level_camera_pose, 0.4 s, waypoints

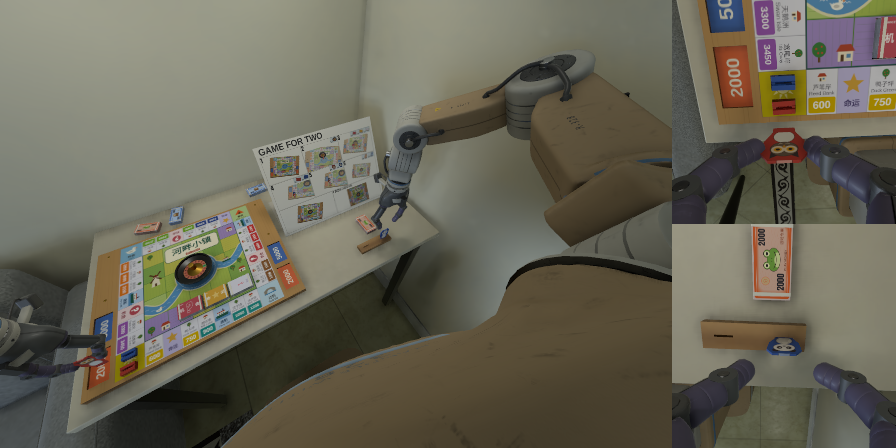R 162 542 449, 0 100 0, 87 0 49, 43, tips 0 -30 146, 0 30 147. L -483 501 68, 0 100 0, 88 0 48, 28, tips 0 23 146, 0 -22 146. Base. Camera 639, 0 78 63, 100 0 0
R541636362500600500587500549043t500500500i500500500 L379625267500600500588500548028t500500500i500500500 B500500500

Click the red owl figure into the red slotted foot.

R541648362500600500587500549043i500501500 L379625267500600500588500548013t500486495i500522492
